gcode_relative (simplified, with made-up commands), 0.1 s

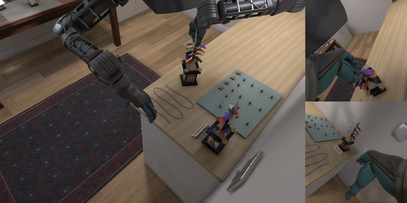R 412 -385 1016, 1 0 -100, 78 63 0, 96, tips 15 -12 123, 21 106 124, 4 106 125, -13 107 122. L 192 10 1066, 1 3 -100, 93 -36 0, 21, tips 15 -28 125, 24 -65 125, 6 -63 125, -10 -41 64. Base. Camera 815 -533 1612, -55 28 -79, 43 90 1

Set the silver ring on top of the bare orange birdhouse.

T2 G91 G1 X0.0 Y0.0 Z0.0 A0.0 B0.0 C0.0 S27.8
T2 M100 (thumb) 0.0 -1.1 0.0
T2 M100 (index) 0.0 1.2 -0.1
